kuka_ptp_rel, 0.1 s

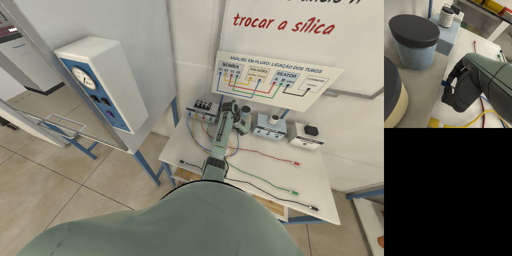R joints -1 33 78 -33 -101 92, 725 -102 34, 23 7 -97, -10 -99 -9, 0, tips 22 42 128, 25 67 131, 8 54 76, -14 52 67. Torso joints 583. Base. Camera 99 26 756, 58 21 -79, 34 -94 0

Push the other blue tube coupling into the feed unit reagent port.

PTP_REL {A1 0.02, A2 0.33, A3 -0.62, A4 0.08, A5 0.25, A6 0.42}
